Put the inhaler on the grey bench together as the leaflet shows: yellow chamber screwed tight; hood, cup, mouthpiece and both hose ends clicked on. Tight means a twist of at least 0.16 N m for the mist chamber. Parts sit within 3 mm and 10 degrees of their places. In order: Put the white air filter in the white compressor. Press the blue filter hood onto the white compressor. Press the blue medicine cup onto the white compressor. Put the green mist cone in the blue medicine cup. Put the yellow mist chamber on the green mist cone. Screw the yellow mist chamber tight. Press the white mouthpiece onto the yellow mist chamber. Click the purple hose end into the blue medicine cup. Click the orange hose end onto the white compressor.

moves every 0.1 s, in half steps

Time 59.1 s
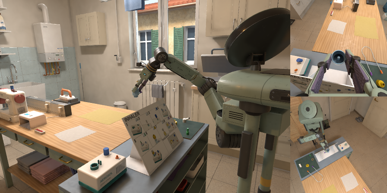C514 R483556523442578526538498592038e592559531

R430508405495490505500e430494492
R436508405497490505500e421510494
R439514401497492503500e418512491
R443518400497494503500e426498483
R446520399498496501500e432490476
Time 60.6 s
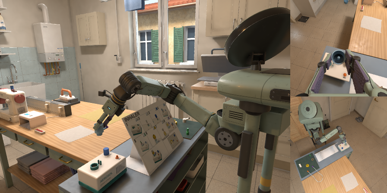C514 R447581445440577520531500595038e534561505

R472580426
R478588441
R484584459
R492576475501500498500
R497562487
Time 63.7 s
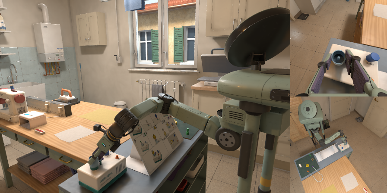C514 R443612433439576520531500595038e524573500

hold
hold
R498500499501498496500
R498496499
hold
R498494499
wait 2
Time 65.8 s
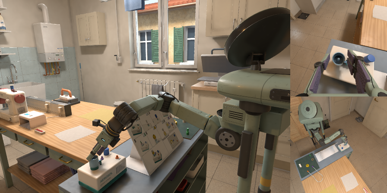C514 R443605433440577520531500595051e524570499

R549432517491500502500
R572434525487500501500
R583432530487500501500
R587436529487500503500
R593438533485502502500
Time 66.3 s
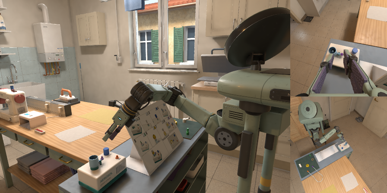C514 R461588439438578512530510595029e537565511

R594444537485504500500e557504550
R594450545486506498500e558510548
R593460553486508496500e562512547
R593470562489510495500
R589480569491514494500e592496545
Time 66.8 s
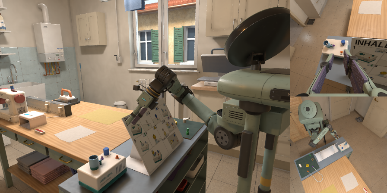C514 R485576452438579505535521591029e553567524

R588488575492518492500e605492542
R587494579492520490500e621486536
R586502582495520488500e622496532
R581508585497522489500e631492522
R580512589497524489500e626504516
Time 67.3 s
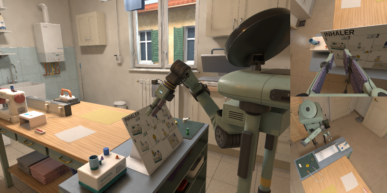C514 R505574470444583510549523584029e583565533

R578516591499526489500e633500504
R576520590499526489500e634502494
R573524592501526490500e635500482
R572524589501524490500e622508476
R571528591501526490500e616510468
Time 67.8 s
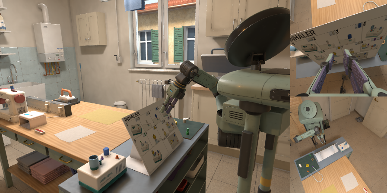C514 R526580495456587521570519569029e617567531

R571530591499526489500e607512464
R570532589497526489500e602508457
R570536589497526489500e589518461
R566540586494524490500e583510453
R565546583492522490500e567510456
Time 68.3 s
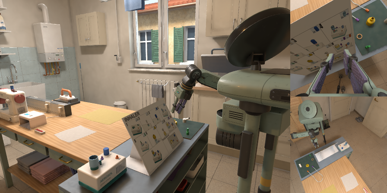C514 R544589519469591526585514551029e642571521

R564552581489522487500
R560560580486522484500e535516478
R554568576482520483500e527496476
R550574571478520482500e516496486
R545576564478518482500e501514504
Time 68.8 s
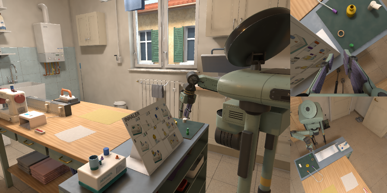C514 R559605539486598516594508533029e652573515

R540576560478516482500e492522514
R534572552479514484500e490514514
R525560538485510488500e490492506
R516546525492506490500e494482500
R507532512e496488499
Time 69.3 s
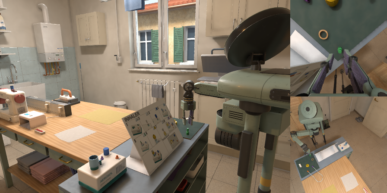C514 R567622550499600500598501522029e650575517

R501520504501502498500
R500510500
hold
hold
hold
R500506500
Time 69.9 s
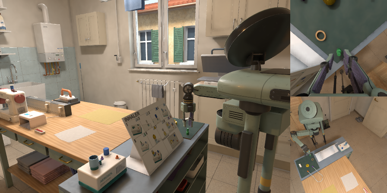C514 R567625551500600501598500521029e650575517

R500516500
R502526501498500501500
R502528501
R502524501
R501516498
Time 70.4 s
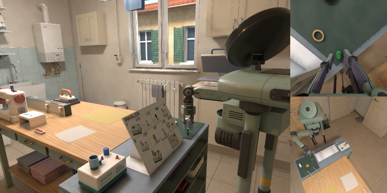C514 R568630551500600499598500521029e651578517

R500508500
hold
R500500500
R501500498500500500471
hold
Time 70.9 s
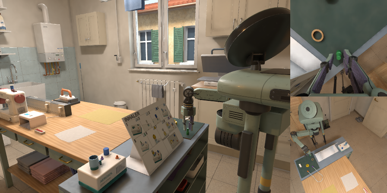C514 R568631551500600500598501521028e651578517

R500500500
hold
hold
hold
hold
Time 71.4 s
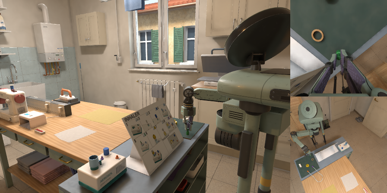C514 R568631551499600500598501521010e651578517

hold
R500498500
R500492500
R500482500
R500472500
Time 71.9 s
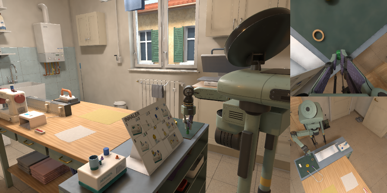C514 R568629551500600500598501521010e651578517

R500466500
R500472500
R500482500
hold
hold
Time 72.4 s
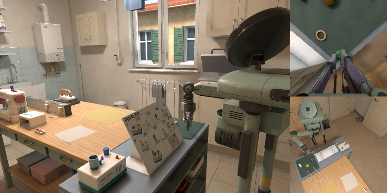C514 R568624551500600499598501521010e651575516

hold
R497488497502500501500
R492472490504496501500
R480452474511488505500
R468436456518482509500
R459426442524476510500
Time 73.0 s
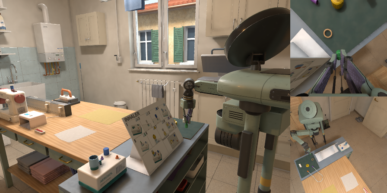C514 R565617547497600505596502526010e651571514

R453422434526474511500
R448422431526472511500
R446426430524470510500
R443432425522470510500e476474506
R440438422518470509500
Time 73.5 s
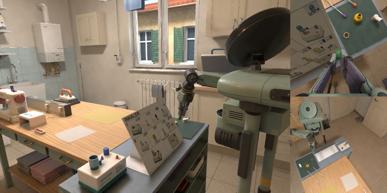C514 R552597530484595526587501549010e649562512

R434444421513470507500
R431450418508470508500e435488541
R429454415506470508500e426492547
R427460415504468509500
R427464417502468509500e419482533
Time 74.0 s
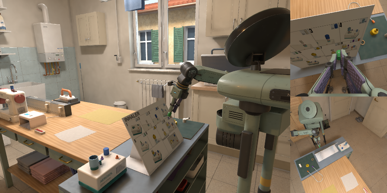C514 R533582506468590530569501572010e633556519

R424466412499468510500e405492539
R421470413497470512500e392502542
R423474414497470512500e392504534
R422474411497468512500e382510531
R421478413497470512500e383508519
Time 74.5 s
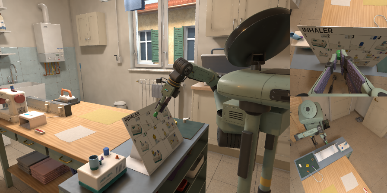C514 R514575483454587518546507588010e605555528

R420482417497472512500e381510512
R418486417497474510500e380506500
R414492418497476505500e372510491
R415498422497480503500e377510480
R412504425496484499500e373514471
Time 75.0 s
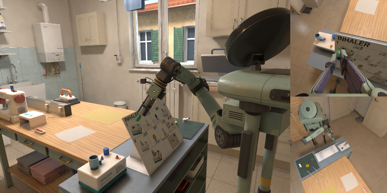C514 R492572462447584504525511596010e573556527

R408510426497486495500e374514461
R406520432497490487500e385506449
R406528440496494482500
R407538451496500474500
R407548459498504468500
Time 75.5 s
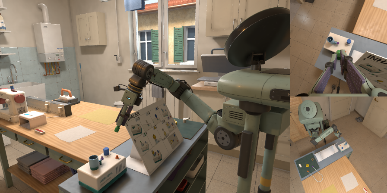C514 R469577445459591498519511597010e544557512

R404556463499508463500
R407560467500510461500
R415560469499510463500
R424560474502510468500
R441554480503508474500
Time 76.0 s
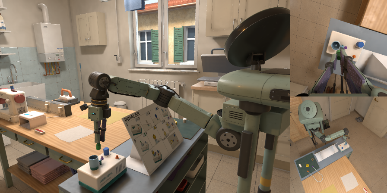C514 R446592435492600499529503596010e520561486

R460548487503506482500
R480538499
R493526504
hold
hold
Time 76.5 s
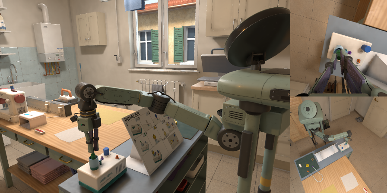C514 R441600434500600501531499595010e515565478

R500500500
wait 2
R500504500
R500508500498500499500
R499510502
R499510502
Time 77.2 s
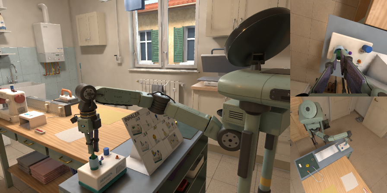C514 R441602434500600500531500595010e515566479

R502512501
R500512500
R500512500
R500512500
R500512500
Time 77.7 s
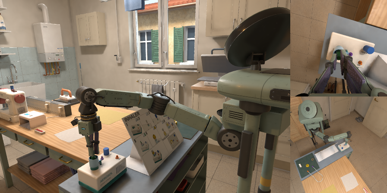C514 R441605434500600500531500595010e515567480

R500512500
R500512500
R500512500
hold
hold
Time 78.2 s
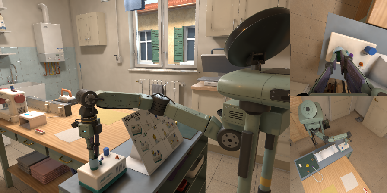C514 R441607434500600500531500595010e515568481

R500502500501500498513
hold
hold
hold
hold
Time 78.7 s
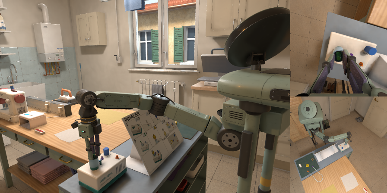C514 R441607434501600500531500595023e515569480

hold
R500496500
R500484500
R503466503499500504515
R512442511501496511500
R521422522503490519500
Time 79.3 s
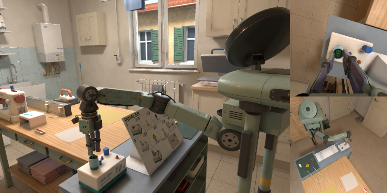C514 R442601435498600500530501595027e516565481

R533410533505486530500
R543406542504482538500
R547410548508480541500e576474590
R548412552510480542500e575488586
R554418555510482540500e576498582
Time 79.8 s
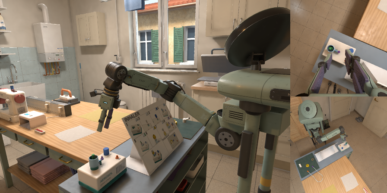C514 R451580444468595503516503599038e534556502

R558426561513484537500e569514576
R565440569513488528500e569518570
R569454574513494520500e576514565
R576466580513500514500e582508559
R578480580513502507500e586506551
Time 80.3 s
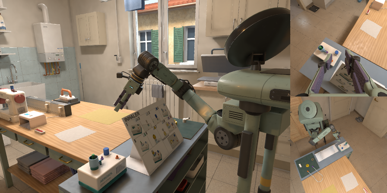C514 R470562463442581509506493600038e553558520

R579490585512504503500e592504545
R581496585511506499500
R582500583509510496500
R580506583508512494500
R579512585506512491500e593508522
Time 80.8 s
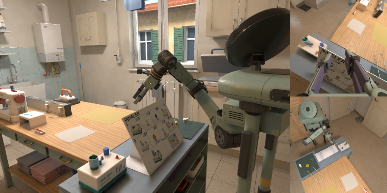C514 R490561484441579520512484598038e576561530

R580516587507512489500e604502515
R580518583507514487500e604498507
R580520583507514487500e601502500
R578520582507514487500e606498491
R580522583507514487500e605498484
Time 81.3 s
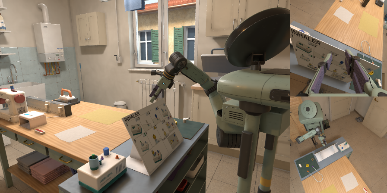C514 R511566507451582531521476595038e604562532

R578524582507514487500e603496477
R577528584508512486500e592510481
R575530586508510486500e582518480
R572532587506508485500e582512472
R568534586506506485500e573514474
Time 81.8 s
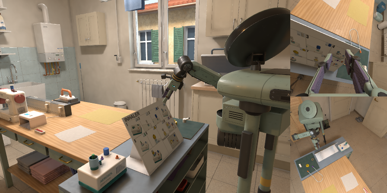C514 R530573528464584541527467591038e628565526

R565536590504504485500e562516475
R561542590503502482500e557508472
R559544590501498482500e545510477
R553548590499494479500
R545554588497488479500
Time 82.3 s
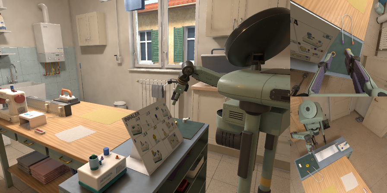C514 R546584551477588542521462590038e641569521

R536564592492482475500
R525566587488476476500
R511572584482470475500e472508520
R501578581477464475500e461500523
R498580580475460477500
